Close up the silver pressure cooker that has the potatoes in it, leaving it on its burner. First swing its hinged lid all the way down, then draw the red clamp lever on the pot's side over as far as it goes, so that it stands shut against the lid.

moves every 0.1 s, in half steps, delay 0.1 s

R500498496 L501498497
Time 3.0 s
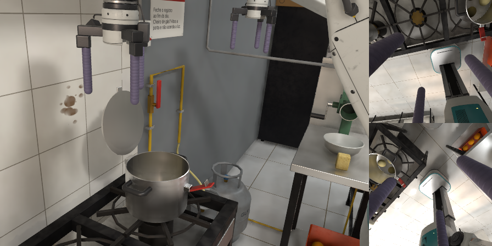C521 R561534527500600500547500588116e648509501 L470546407500600500547500588116e532481330

R493500492500494500500
R478506487503486501500
R458512480504478500500 L500500496
R442516471504470500500
R434518468505464502500
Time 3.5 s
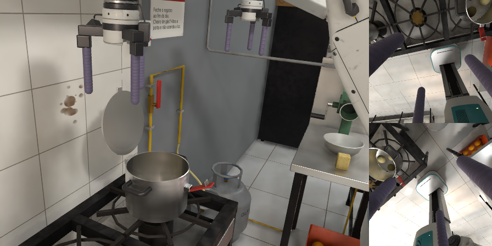C521 R552537523500600502531498595116e642509501 L471546407500600500547500588116e532481330

R435518469505462502500
R437518471505464502500
R437518469504464505500
R437520469504464505500
R435520469505464502500
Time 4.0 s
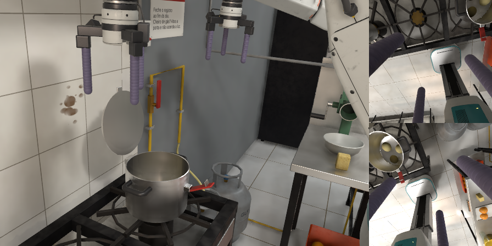C521 R535542516497600506500494600116e632509501 L470546407500600500547500588116e533481330

R434518468505464502500
R434518468505464502500
R435520469505464502500
R435518469504464505500
R435518469504464505500
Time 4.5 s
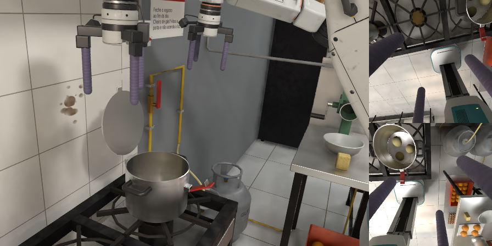C521 R516549508494599508466490593116e618509499 L470547407500600500547500588116e533481330

R437518469505464502500
R436520467505464502500
R434520468505464502500
R435518469506464504500
R435518469506464504500
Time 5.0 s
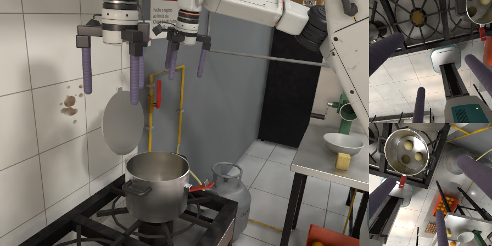C521 R497554500489599510436486575116e603510494 L470547407500600500547500588116e533481330

R437518469505464502500
R437518469503462503500
R444516472503468503500
R458512480503476503500
R475506486503486503500
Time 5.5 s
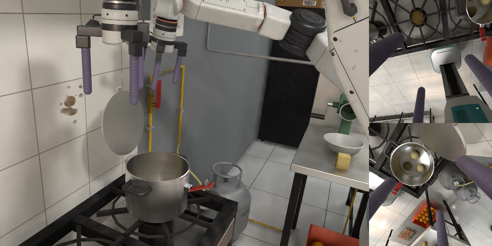C521 R480560493485598509415482550116e589514487 L470547407500600500547500588116e533480330

hold
hold
hold
hold
L501498497
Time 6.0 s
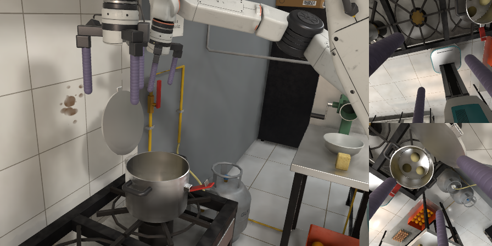C521 R478561492483598509413481546116e586515486 L470546407500600500547500588116e533480329

hold
R503496497
R505496496
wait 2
R495500498501500502500
R467510502507500512500
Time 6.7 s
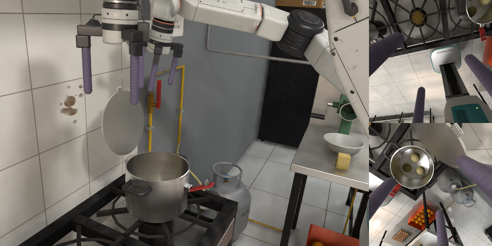C521 R478560491483598509413481546116e587515486 L470546407500600500547500588116e533480329

R438522507514500525500
R428530508515500528500
R431530509514500527500
R438530511511500524500
R447532512510500520500
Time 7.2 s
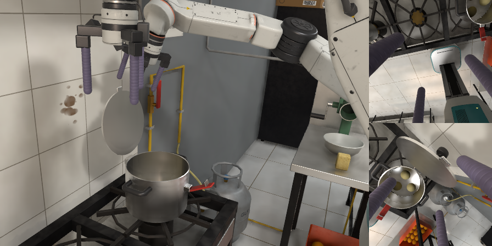C521 R463567494465592519419461543116e583520487 L470546407500600500547500588116e533480330

R456536515508500516500
R465538515507500512500
R477540513506500510500
R490538506504500509491
R503530501503500507500
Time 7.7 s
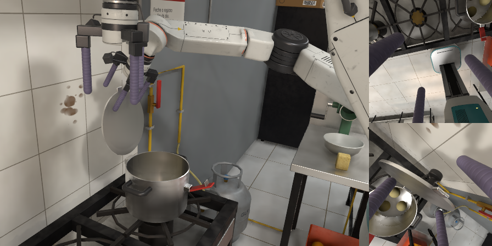C521 R451577497454585525425448540116e579528488 L470546407500600500547500588116e533480329

R515516494502500506468
R528498485505500507500
R540482476506500510471
R554480467504500511500
R568484459504500511500
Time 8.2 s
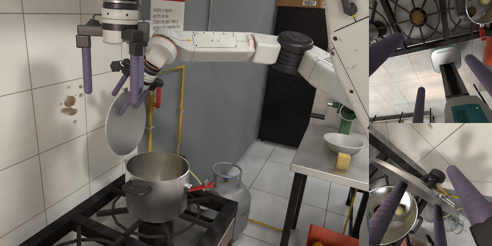C521 R458579495446579529430439537063e591528496 L470546407500600500547500588116e533480329

R575496456506500510500
R580510457506500510500
R580508457505500509500
R576494458505502507500
R573506461
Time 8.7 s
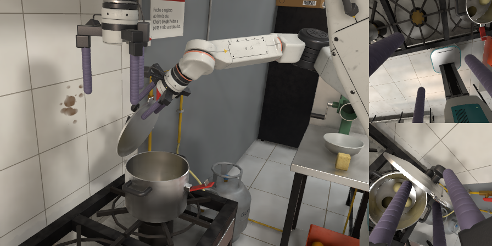C521 R478579483438571533437430534063e608526504 L470546407500600500547500588116e533481330

R567534463500500500500
R564558465
R561570468
R553576471
R546578474
